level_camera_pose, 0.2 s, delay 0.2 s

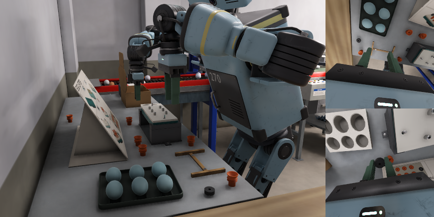R -125 281 1232, -1 100 0, 24 0 -97, 27. L 23 166 715, 1 100 0, -27 0 96, 46. Base. Camera 404, 0 27 96, 100 2 0
R469570558499600500524500403027 L506541429501600500473500596046 B500500500

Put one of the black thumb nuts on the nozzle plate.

R484560547500600500546500411021
